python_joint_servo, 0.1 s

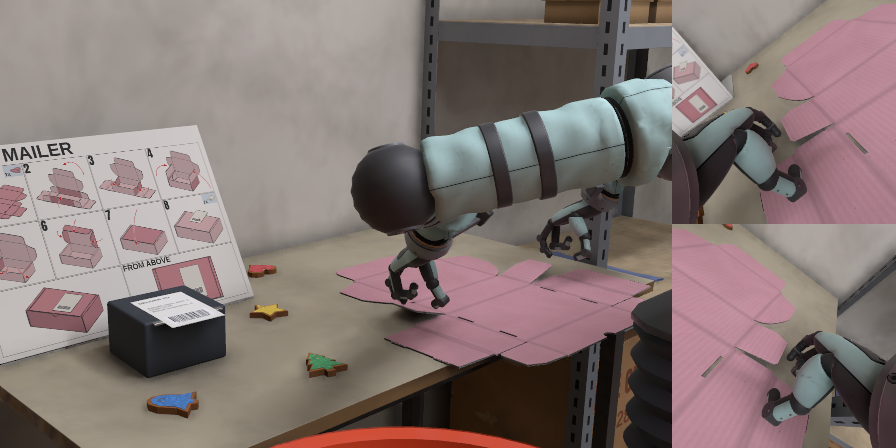R joints 60 68 -72 116 61 -64 102, 476 -199 33, -12 22 -97, 99 -7 -13, 30, tips 13 10 91, 13 69 92, 5 37 63. L joints 59 63 -70 116 62 -71 105, 477 171 34, -12 -22 -97, -99 -7 14, 30, tips 13 -10 91, 13 -69 91, 5 -36 62. Torso joints 237. Base. Camera -337 1104 471, 71 -66 -25, -68 -73 1
right.servo_j([1.039, 1.191, -1.255, 2.032, 1.069, -1.124, 1.775])
right.gripper.move(0.030)
right.move_thumb(0.013, 0.010, 0.091)
right.move_index(0.013, 0.069, 0.092)
right.move_middle(0.005, 0.037, 0.063)
left.servo_j([1.032, 1.101, -1.215, 2.026, 1.081, -1.238, 1.828])
left.gripper.move(0.030)
left.move_thumb(0.013, -0.010, 0.091)
left.move_index(0.013, -0.069, 0.091)
left.move_middle(0.005, -0.036, 0.062)
torso.move(0.237)
base.move(0.000, 0.000, 0.000)

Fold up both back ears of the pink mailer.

right.servo_j([1.046, 1.189, -1.258, 2.028, 1.081, -1.133, 1.772])
right.move_thumb(0.013, 0.010, 0.090)
right.move_middle(0.006, 0.037, 0.063)
left.servo_j([1.031, 1.101, -1.215, 2.027, 1.081, -1.239, 1.830])
left.move_thumb(0.013, -0.009, 0.091)
left.move_middle(0.005, -0.037, 0.062)
